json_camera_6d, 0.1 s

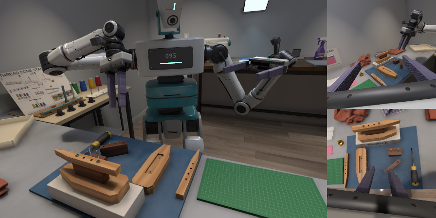R -162 -19 618, 5 100 -4, -79 7 61, 42. L 273 -126 617, -87 29 -39, -48 -33 81, 128. Camera 422, -6 -92 -38
{"right": {"position": [-0.162, -0.019, 0.618], "rotation": [-0.608, 0.000, -0.794, -0.792, 0.067, 0.607], "gripper": 0.042}, "left": {"position": [0.273, -0.126, 0.617], "rotation": [-0.106, -0.899, -0.426, -0.477, -0.330, 0.815], "gripper": 0.128}}

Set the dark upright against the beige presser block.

{"right": {"position": [-0.172, 0.016, 0.628], "rotation": [-0.753, -0.024, -0.658, -0.652, -0.104, 0.751], "gripper": 0.041}, "left": {"position": [0.273, -0.126, 0.617], "rotation": [-0.106, -0.899, -0.425, -0.476, -0.330, 0.815], "gripper": 0.128}}
